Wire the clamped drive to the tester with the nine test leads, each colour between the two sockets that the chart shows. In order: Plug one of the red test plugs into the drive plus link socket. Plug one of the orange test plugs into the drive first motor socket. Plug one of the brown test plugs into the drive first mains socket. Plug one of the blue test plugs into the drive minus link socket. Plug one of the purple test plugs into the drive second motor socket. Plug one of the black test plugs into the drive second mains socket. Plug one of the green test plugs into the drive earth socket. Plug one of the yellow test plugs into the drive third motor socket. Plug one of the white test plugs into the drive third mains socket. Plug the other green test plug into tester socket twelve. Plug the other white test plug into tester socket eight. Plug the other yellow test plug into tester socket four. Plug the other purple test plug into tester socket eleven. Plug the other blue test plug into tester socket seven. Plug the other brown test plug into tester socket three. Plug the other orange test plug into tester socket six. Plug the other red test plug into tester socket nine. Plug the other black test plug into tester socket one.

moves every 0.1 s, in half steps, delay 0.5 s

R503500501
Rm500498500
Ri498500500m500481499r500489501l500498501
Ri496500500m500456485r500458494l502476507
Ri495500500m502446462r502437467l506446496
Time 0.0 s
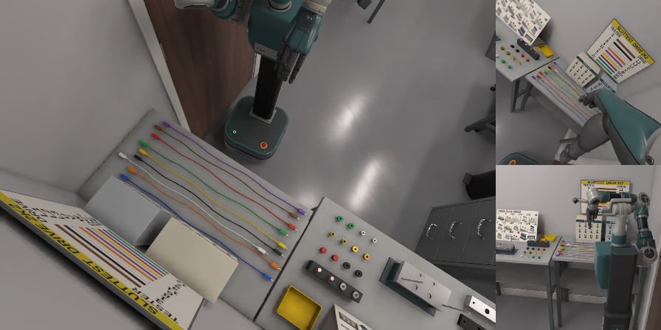C573 R546646373501600501456501410096t515488623i521606624m504606625r487607622l472604602e476613401

Rm502461457r503451448l507440468
Ri498500500m502484471l505464455
Rl501491466
Rm500499494l500501485
Ri500499500m500500495r500501495
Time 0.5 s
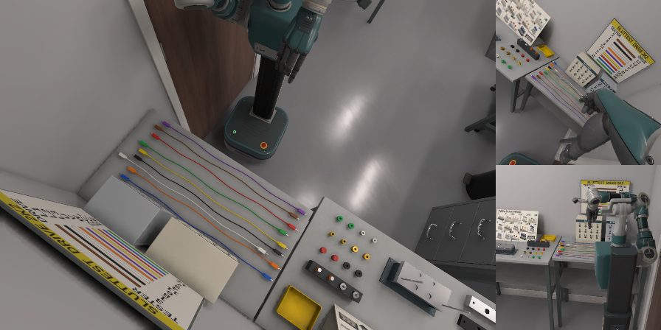C573 R546646373501600501456501410085t515488623i518605624m504570616r487575619l473587608e476613401

Rt500506501i500494501l500500497
Rt500511501i500489501
Rt500512501i500486501
Rt500513500i500486500
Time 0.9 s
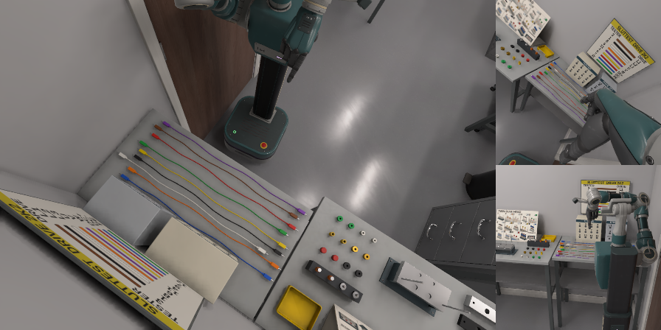C573 R546646373501600501456501410072t515488623i515605624m506543579r490539571l479538563e476613401

Rt500512500i500487500
Rt500513500i500487500
Rt500513500i500488500
Rt500511500i500488500
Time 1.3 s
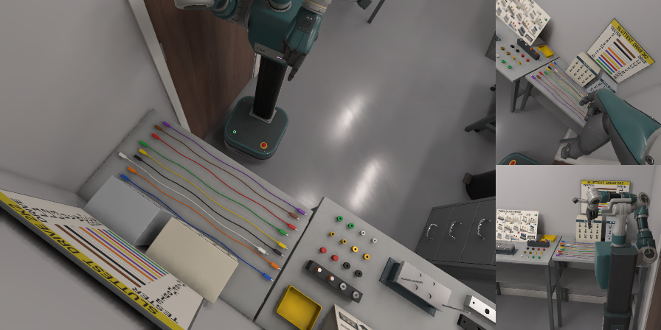C573 R546646373501600501456501410058t515496624i515596625m506544574r490540566l478539560e476613401

Rt500509500i500488500
Rt500509500i500496500
Rt500509500i500495500
Rt500503499i500495499
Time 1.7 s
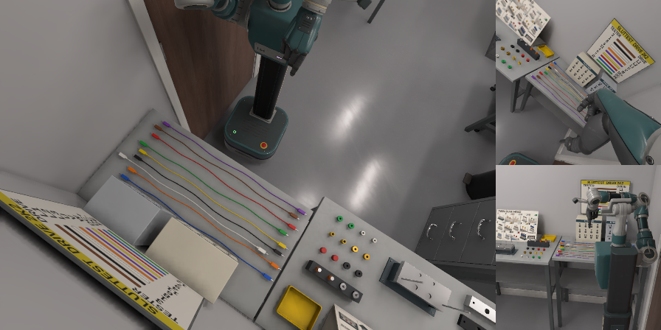C573 R546646373501600501456501410034t515512624i515578625m506544574r490540566l478539559e476613401

Rt501511497i502484496m500500497r500500498l501501498
Rt500501500i499500500m500500501r499500500l501500500
Rt500508498i500495498m500500499r500500499l500500499
Rt499497502i498507502m500500502r500500501l500500501
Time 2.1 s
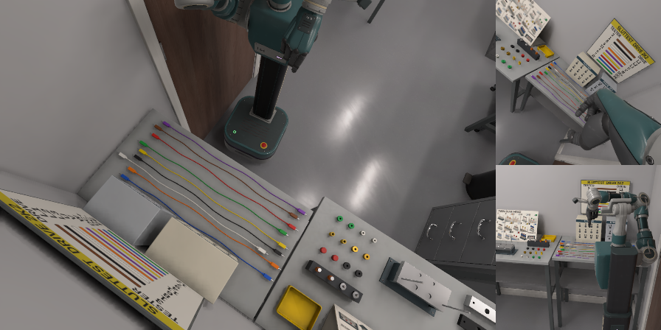C573 R546646373501600501456501410016t515524625i516567625m506543574r490540566l478539559e476613401

Rt500503500i500498500m500501500
Rt501511497i502490497m500500498r500501498l500501498
Rt500498501i500503501m500500501r500500501l500500501
Ri499508502m500500501r500500501
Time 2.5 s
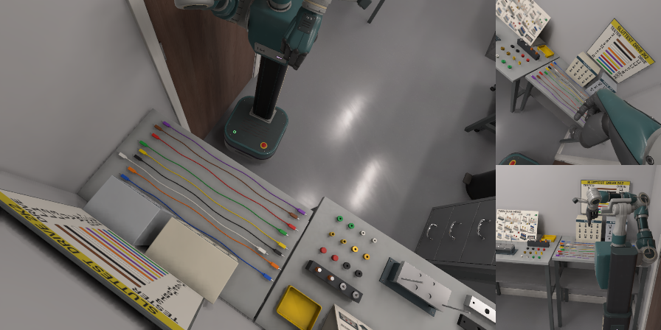C573 R546646373501600501456501410005t516531623i516559624m506543574r490540565l479539559e476613401

Rt499492502l500500501
hold
hold
R503500503
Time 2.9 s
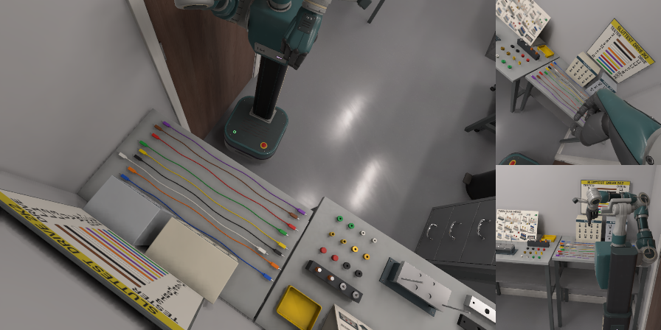C573 R546646373501600501456501410000t516538622i517554623m506544573r490540565l478540558e476613401

R506500504
hold
hold
hold
B500501500
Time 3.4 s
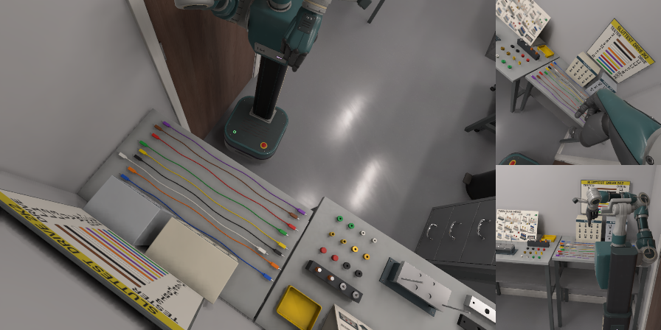C573 R546646373501600501456501410009t515530624i516564625m506544574r490540566l478540559e476613401

B502506498
B504516496
B507527493
B510537491
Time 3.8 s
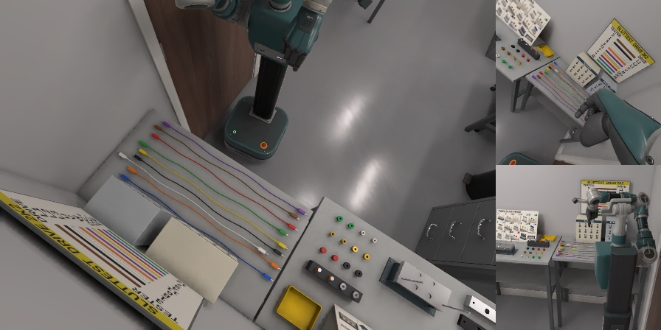C573 R547646373501600501456501410009t515530624i516564625m506544574r490540566l478540559e476613401

R508500497 B513545489
B515552487
B516557485
B517561484
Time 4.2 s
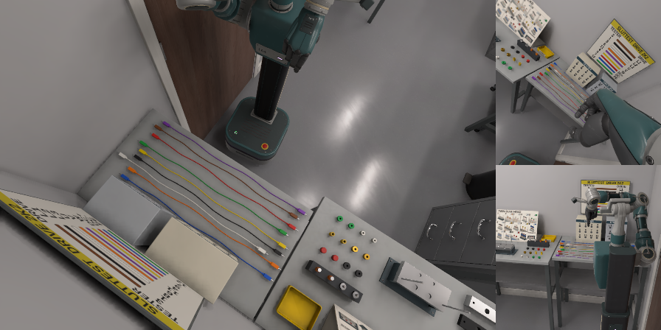C573 R548645371501600500455501410009t515530624i516564625m506544574r490540566l478540559e478613399

B517562484
B517561485
B516558486
B515553486
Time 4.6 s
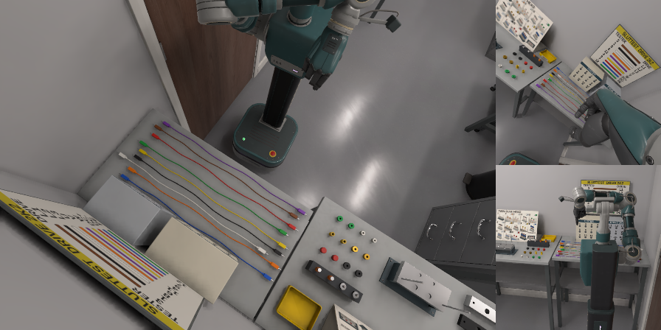C573 R562646356501600501452501412009t515530624i516564625m506544574r490540566l478540559e491613388

B513547487
B511539490
B508530493
B505520495
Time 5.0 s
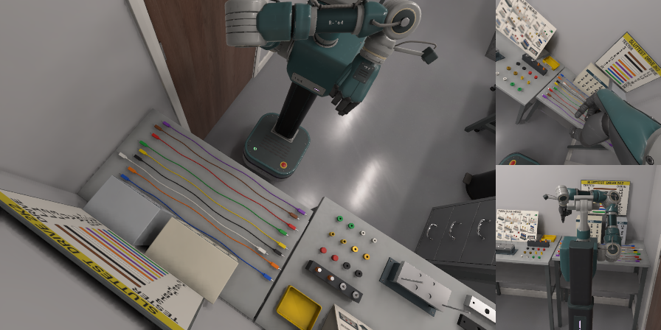C573 R578646337501600501448501414009t515530624i516564625m506544574r490540566l478540559e508613373

B502510497
hold
hold
hold
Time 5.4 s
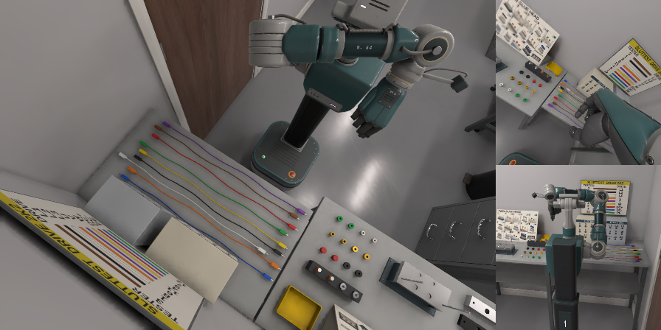C573 R589646322500600501445501416009t515530624i516564625m506544574r490540566l478540559e522613360

hold
hold
hold
hold
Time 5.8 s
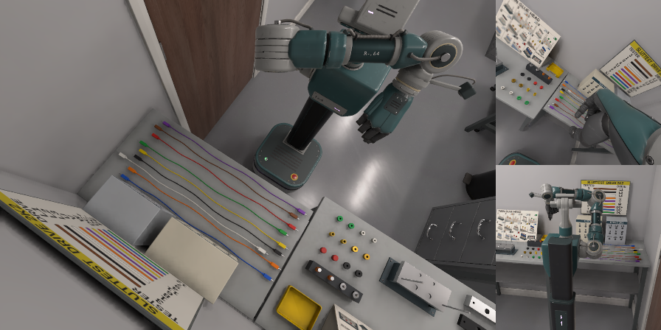C573 R591645320501600501445501417009t515530624i516564625m506544574r490540566l478540559e525613357

hold
E496501
E477503
E449506
